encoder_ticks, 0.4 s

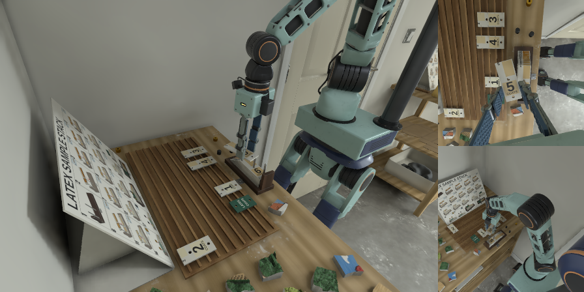R joints -40 21 -46 122 21 44 55, 421 1 134, 1 0 -100, -96 -27 -1, 41. Torso joints 398. Base. Camera 832 460 533, -47 -69 -55, -85 52 7
1591,2284,1527,3441,2289,2551,2678,41,398,0,0,2048

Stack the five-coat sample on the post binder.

1483,2225,1458,3512,2250,2539,2897,32,398,0,0,2048
